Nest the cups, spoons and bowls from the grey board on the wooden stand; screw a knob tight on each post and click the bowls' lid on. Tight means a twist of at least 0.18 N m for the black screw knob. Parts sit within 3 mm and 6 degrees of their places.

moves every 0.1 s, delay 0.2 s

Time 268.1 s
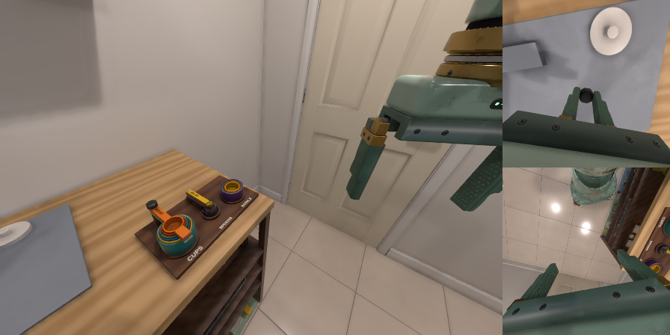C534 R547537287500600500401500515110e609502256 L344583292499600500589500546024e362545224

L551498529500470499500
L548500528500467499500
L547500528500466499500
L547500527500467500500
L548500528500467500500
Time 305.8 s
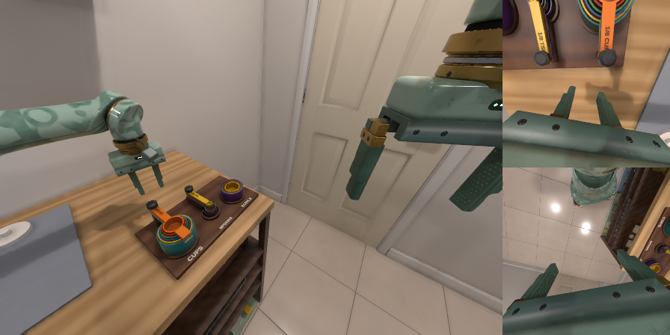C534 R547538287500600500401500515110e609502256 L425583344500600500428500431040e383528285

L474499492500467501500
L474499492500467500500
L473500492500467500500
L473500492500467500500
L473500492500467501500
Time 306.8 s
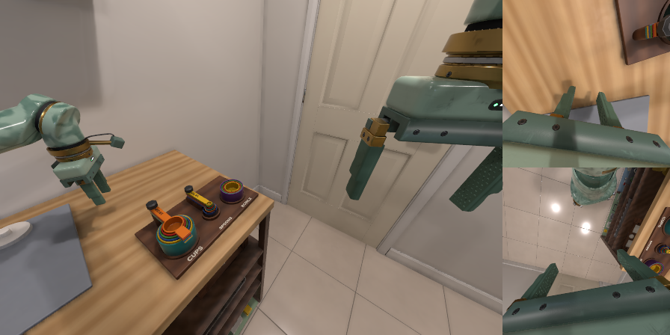C534 R547538287500600500401500515110e609502256 L395583335500600500549500413040e369537267

L473500492500466501500
L474500492500467501500
L473499492500467500500
L473499492500467500500
L473500492500467500500
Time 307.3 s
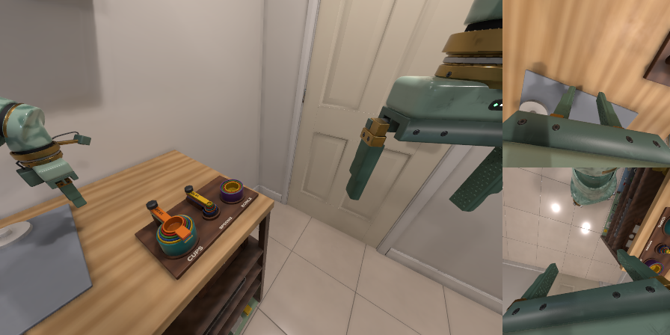C534 R547538287500600500401500515110e609502256 L380583331500600501591501459040e366540260

L473500492500467500500
L473500492500467500500
L473500492500467500500
L473499492500467501500
L473500492499467501500
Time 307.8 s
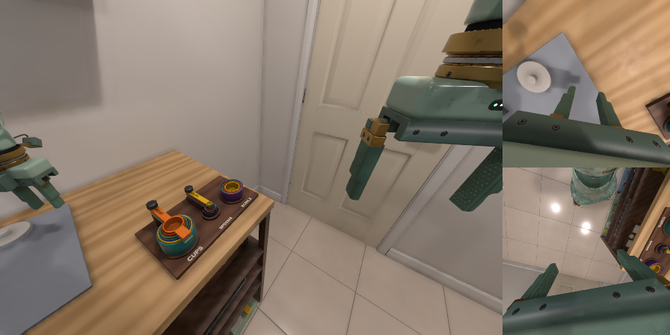C534 R547538287500600500401500515110e609502256 L367583328500600501599500514040e364542256

L469503491500466500500
L466507491500468500500
L463513489500474500500
L463518489500481501500
L470516491500489501500
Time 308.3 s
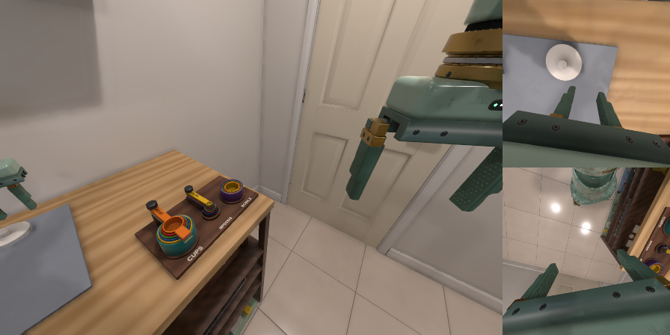C534 R547538287500600500401500515110e609502256 L348585323500600500568500573040e363544252

L479512494
L489506497
L496502499
hold
hold
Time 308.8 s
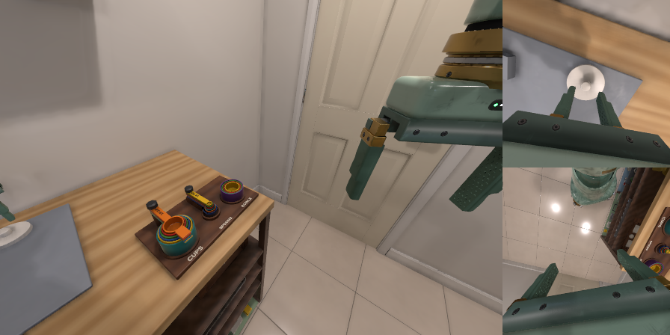C534 R547538287500600500401500515110e610502256 L337592319500600500557500582040e363545252

hold
L499505500
L498511500500500499500
L499515500
L500514499
L500511499
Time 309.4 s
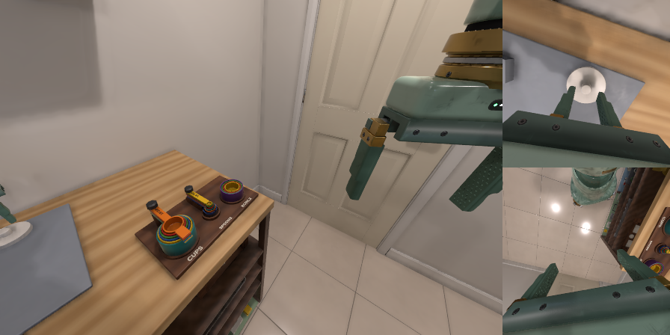C534 R547538287500600500401500515110e609502256 L336594319500600500558500582040e363545252

L500508500
L500505500
hold
L500500499
L500500499500500500460
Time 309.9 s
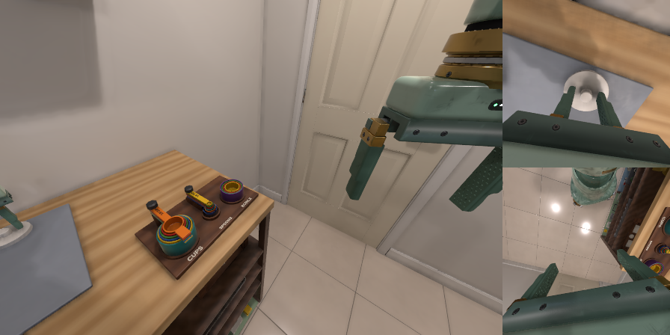C534 R547538287500600500401500515110e609502256 L336600319500600500558500582040e363546252

hold
hold
hold
L500498500
L500492500
L500484500
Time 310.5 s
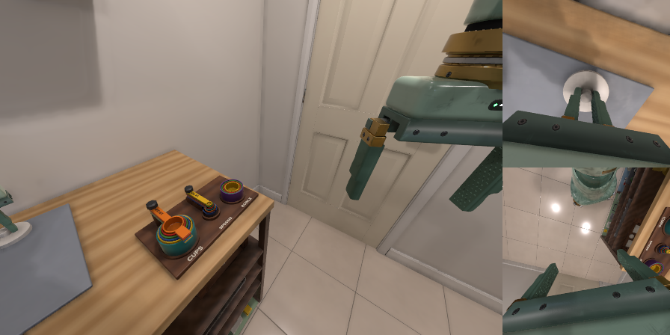C534 R547538287500600500401500515110e609502256 L336600319500600500558500582020e363546252

L500480499
L500479499
L500486500
L500494500
hold
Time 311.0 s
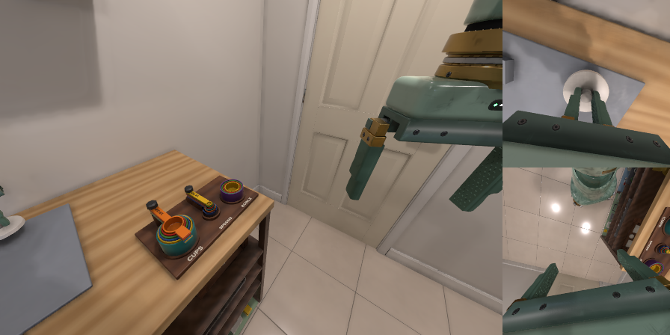C534 R547538287500600500401500515110e609502256 L336593319500600500558500582020e363545252

hold
L500486499
L502472500501500501500
L512461502
L525458505
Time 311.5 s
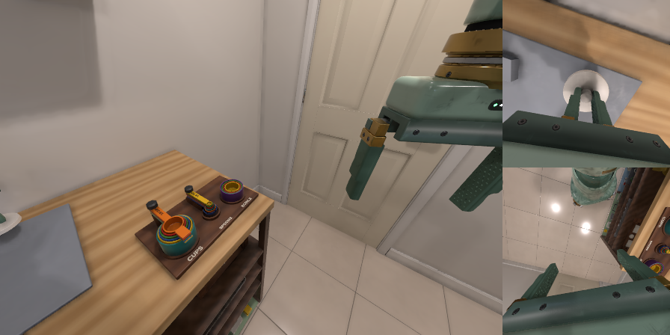C534 R547538287500600500401500515110e610502256 L336589319500600500558500582020e363544253

L542471510
L556488513
L561498514
L563500515
L563500514
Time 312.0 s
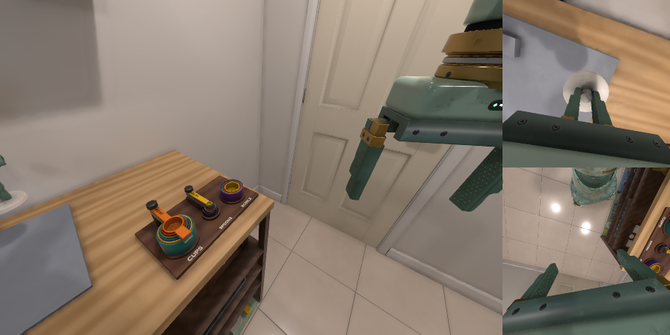C534 R547538287500600500401500515110e609502256 L356574324499600501558500582020e364542256

L564500514499500499500
L563500514e509491524
L562501515e512490527
L563500515e515490530
L564500515e519494533
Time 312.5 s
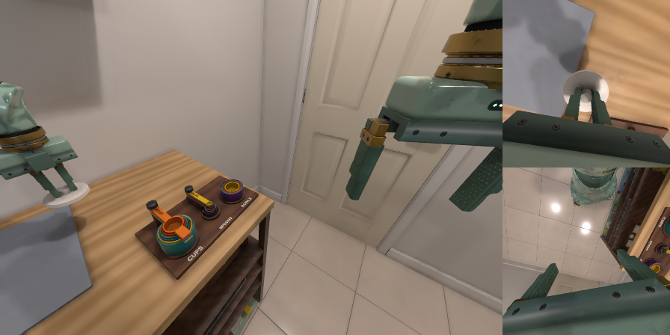C534 R547538287500600500401500515110e609502256 L386574332499600500558500582020e367540264

L563500514
L563501514
L562500514
L564500515
L563502515
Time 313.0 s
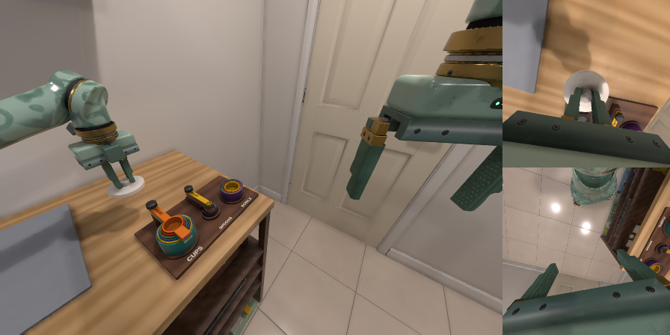C534 R547537287500600500401500515110e609502256 L419573339499600500558500582020e378535282

L563503515
L563507515
L563510515
L562512515
L562513514
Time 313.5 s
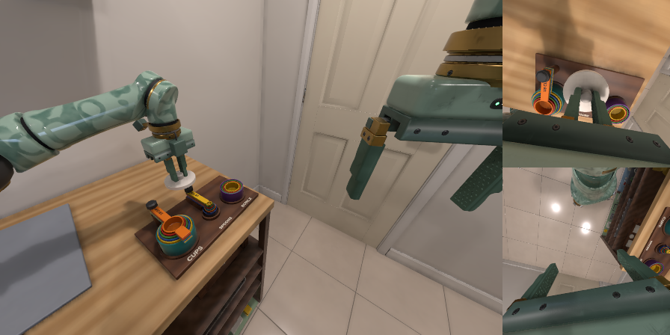C534 R547537287500600500401500515110e609502256 L452575348499600500558500582020e400535300

L555516512
L545519511
L531519507
L519517504
L508511502
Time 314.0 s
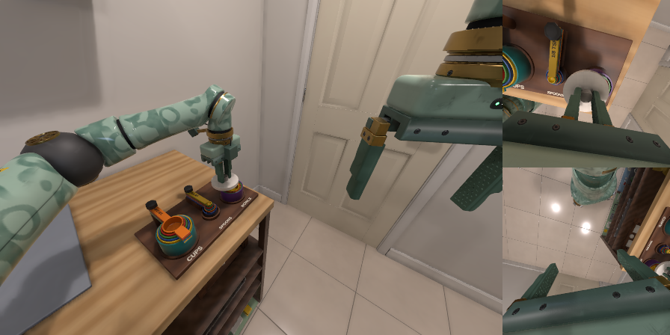C534 R547537287500600500401500515110e609502256 L481582355499600500558501582020e425538310

L503505500
hold
hold
hold
hold
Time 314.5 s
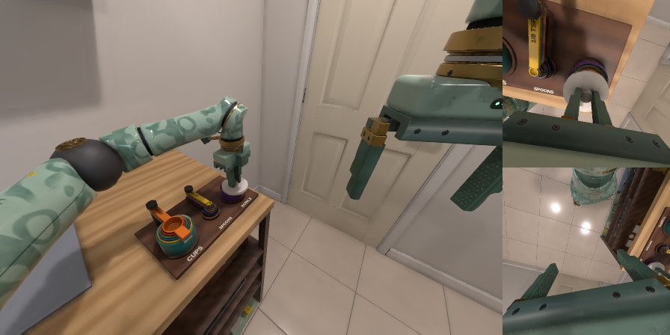C534 R547537287500600500401500515110e609502256 L487587356500600501558500582020e430541311

hold
L499499500
L498499501
L496500502
L495500503
L496500503
L496500502
L496500502500501500500
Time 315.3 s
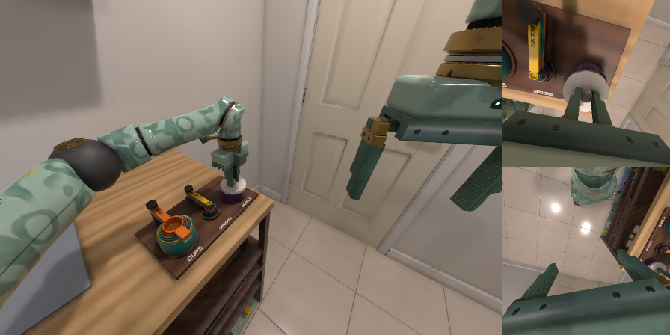C534 R547537287500600500401500515110e609502256 L485588357500600500558500582020e429541311

L497501502
L498502501
L499504500
L500504500
L500504499
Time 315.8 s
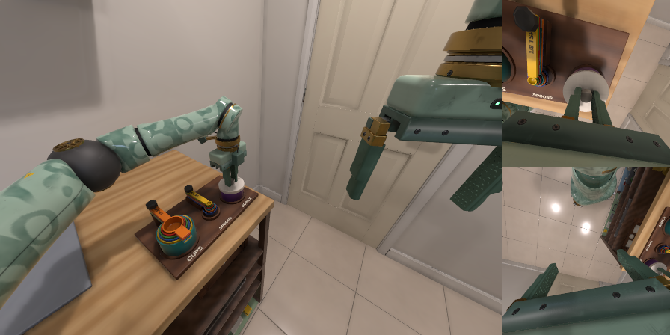C534 R547537287500600500401500515110e609502256 L483589358500600500558500581020e429542311

L500504499
L500504499
L500505499
L500507499
hold
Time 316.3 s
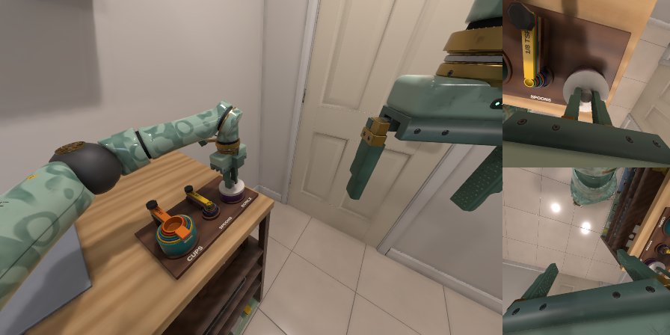C534 R547537287500600500401500515110e609502256 L484591359500600501558499581020e429543311

L500507499
L500506499
L500504499
L500502499
L500500499
hold
L500499499
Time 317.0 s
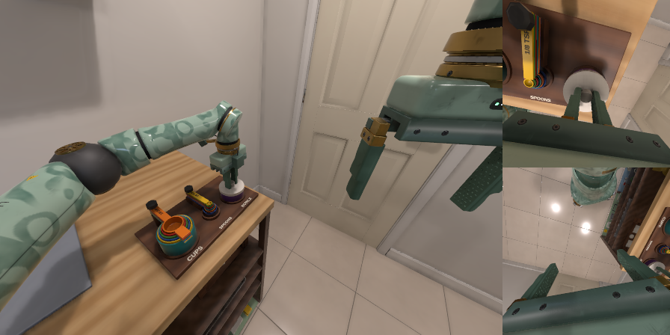C534 R547537287500600500401500515110e609502256 L483591358500600501558500581020e429543311

hold
hold
L500500499500500500520
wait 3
L500496500
L499488499
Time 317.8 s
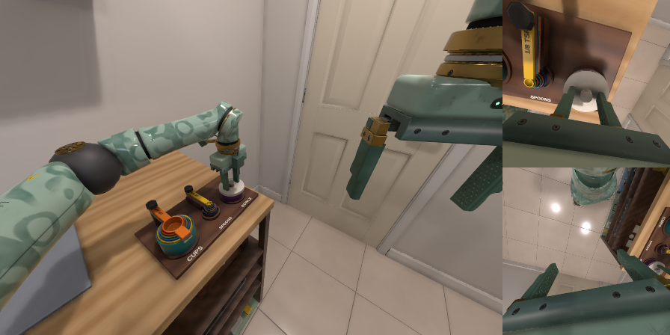C534 R547537287500600500401500515110e609502256 L483591358500600501558500581040e429543311

L498477498500500499500
L496465497
L494460497
L493462496
L493468495
